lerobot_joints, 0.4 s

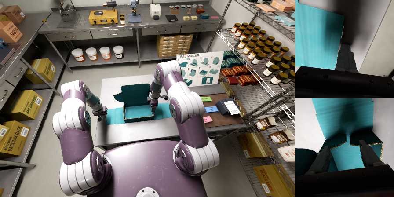R joints -9 58 16 88 9 17 -89, 476 -113 81, 3 5 -100, -100 2 -3, 67. L joints 13 70 17 76 -1 17 -12, 473 282 12, 0 0 -100, 0 100 0, 0. Torso joints 911. Base. Head -8 56. Camera 10 -9 895, 55 -8 -83, -14 -99 0
{"right_j1.pos": -8.9, "right_j2.pos": 58.0, "right_j3.pos": 15.8, "right_j4.pos": 87.8, "right_j5.pos": 9.4, "right_j6.pos": 16.6, "right_j7.pos": -88.8, "right_grip.pos": 72, "left_j1.pos": 12.5, "left_j2.pos": 69.7, "left_j3.pos": 17.3, "left_j4.pos": 75.6, "left_j5.pos": -0.7, "left_j6.pos": 17.4, "left_j7.pos": -11.7, "left_grip.pos": 0, "t1.pos": 911.3, "forward.pos": 0.0, "left.pos": 0.0, "turn_left.pos": 0.0, "pan.pos": -8.1, "tilt.pos": 56.1}

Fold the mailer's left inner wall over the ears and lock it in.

{"right_j1.pos": -8.9, "right_j2.pos": 59.0, "right_j3.pos": 16.1, "right_j4.pos": 87.3, "right_j5.pos": 9.9, "right_j6.pos": 16.3, "right_j7.pos": -89.1, "right_grip.pos": 73, "left_j1.pos": 11.1, "left_j2.pos": 69.5, "left_j3.pos": 17.6, "left_j4.pos": 75.9, "left_j5.pos": -1.1, "left_j6.pos": 17.2, "left_j7.pos": -10.2, "left_grip.pos": 0, "t1.pos": 910.0, "forward.pos": 0.0, "left.pos": 0.0, "turn_left.pos": 0.0, "pan.pos": -8.0, "tilt.pos": 56.0}
